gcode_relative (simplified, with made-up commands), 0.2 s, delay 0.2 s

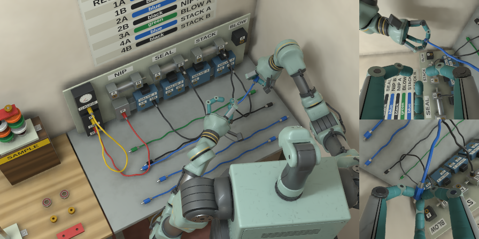R 607 -53 265, 27 31 -91, 65 64 41, 11, tips 0 -18 133, 9 8 131, -8 7 131. L 490 63 305, 87 -50 -1, -22 -37 -90, 29, tips 0 23 133, 20 -11 132, -19 -11 133. Base. Camera -430 302 1761, 51 -4 -86, -8 -100 -1

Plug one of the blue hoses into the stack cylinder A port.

T1 G91 G1 X0.8 Y22.2 Z-5.1 A5.7 B-1.7 C1.9 S0.0
T2 G91 G1 X0.0 Y0.0 Z0.0 A0.0 B0.0 C0.0 S29.2
